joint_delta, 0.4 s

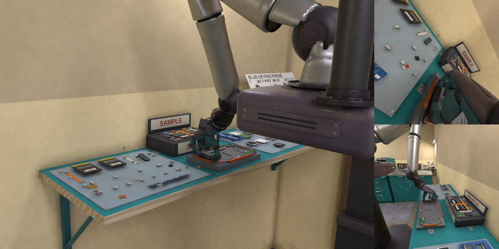R joints -10 63 -23 124 -11 -44 9, 451 -96 18, 1 -24 -97, 100 5 0, 25, tips 16 20 107, 16 74 107, 7 45 64, -10 42 57, -22 41 52. Torso joints 822. Base. Camera -255 677 355, 70 -68 -21, -69 -72 3

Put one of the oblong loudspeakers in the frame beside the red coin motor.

R500499500500499501500506t499496502i499505500m500500500r500500500l501499501 B500500500
